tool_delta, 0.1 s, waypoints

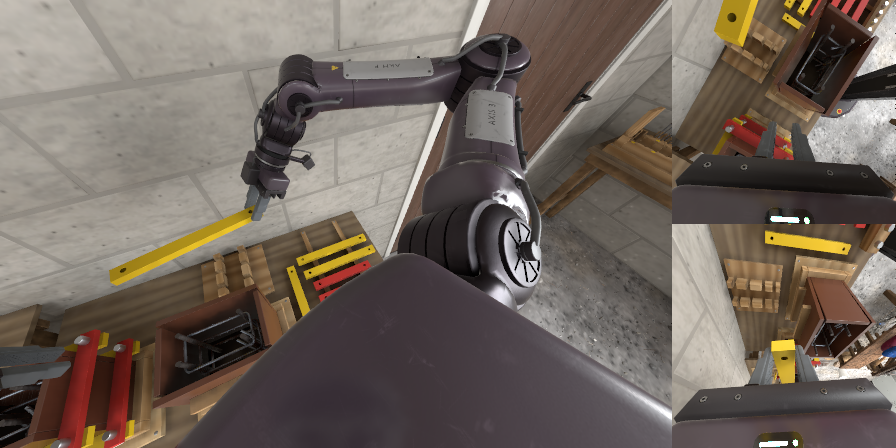R -190 397 336, -45 84 -32, 58 0 -82, 30. L -433 403 36, 16 97 20, 77 0 -63, 21. Base. Camera 811, 0 80 60, 100 0 0

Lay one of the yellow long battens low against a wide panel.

R499500501500501501470 L500500500500500501500 B500500470
